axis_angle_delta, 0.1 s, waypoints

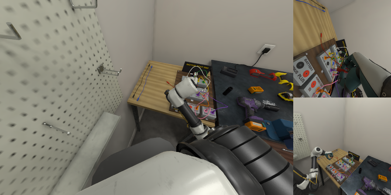R 332 -441 193, -14 -55 -83, 89 -43 13, 0, tips 17 35 105, 19 55 107, 6 45 62, -10 43 56, -22 42 50. Base. Head -22 53. Camera 60 -32 666, 55 -22 -81, -37 -93 0

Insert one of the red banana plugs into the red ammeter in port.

position: -3.1 -1.8 -1.0; rotation: -0.78 0.54 -0.31 9.6; gripper: 0.0; thumb: 0.3 1.5 -0.8; index: 0.3 -1.5 -0.9; middle: 0.0 -0.1 0.0; ring: 0.0 -0.1 0.1; little: 0.1 -0.1 0.1
base: 0.0 0.0 0.0
head: 0.2 -0.6
